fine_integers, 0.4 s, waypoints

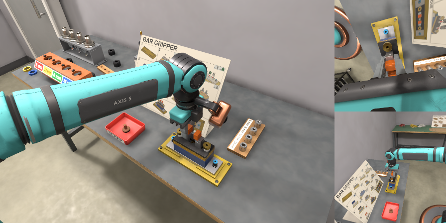R 543 -300 127, 0 0 -100, 95 -30 0, 23. Camera 90 -457 666, 66 32 -68, 37 -93 -9
54311,-30005,12672,-25298,-18583,-43,2259

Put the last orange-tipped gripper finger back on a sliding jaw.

54260,-29914,11933,-25303,-18586,-54,0
